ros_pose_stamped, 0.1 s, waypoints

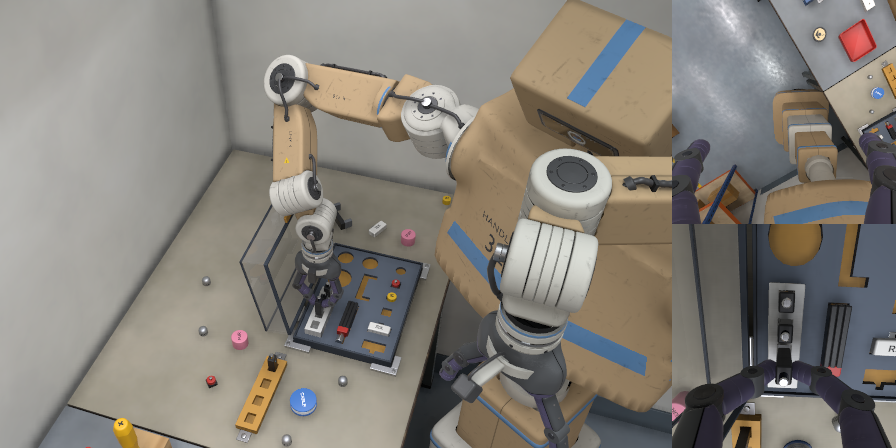R 171 -418 78, 0 -1 -100, -52 85 -1, 8, tips 0 -13 145, 0 12 146. L 377 143 581, 2 0 -100, 0 -100 0, 126, tips 0 75 146, 0 -74 147. Base. Camera 766 337 1275, -46 -53 -71, -75 66 -1
right_pose: {position: {x: 0.1711, y: -0.4179, z: 0.0777}, orientation: {x: 0.270, y: -0.963, z: 0.003, w: 0.000}}
right_gripper: {position: 0.0077}
right_thumb: {thumb_x: 0.0000, thumb_y: -0.0126, thumb_z: 0.1451}
right_index: {index_x: 0.0000, index_y: 0.0117, index_z: 0.1460}
left_pose: {position: {x: 0.3774, y: 0.1431, z: 0.5814}, orientation: {x: 1.000, y: 0.000, z: 0.009, w: 0.002}}
left_gripper: {position: 0.1261}
left_thumb: {thumb_x: 0.0000, thumb_y: 0.0745, thumb_z: 0.1460}
left_index: {index_x: 0.0000, index_y: -0.0741, index_z: 0.1465}
base: {forward: 0.0000, left: 0.0000, turn_left: 0.000}

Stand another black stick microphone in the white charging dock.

right_pose: {position: {x: 0.1708, y: -0.4172, z: 0.0722}, orientation: {x: 0.265, y: -0.964, z: 0.000, w: -0.001}}
right_gripper: {position: 0.0000}
right_thumb: {thumb_x: 0.0000, thumb_y: 0.0045, thumb_z: 0.1373}
right_index: {index_x: 0.0000, index_y: -0.0147, index_z: 0.1314}
left_pose: {position: {x: 0.3776, y: 0.1434, z: 0.5814}, orientation: {x: 1.000, y: 0.000, z: 0.009, w: 0.002}}
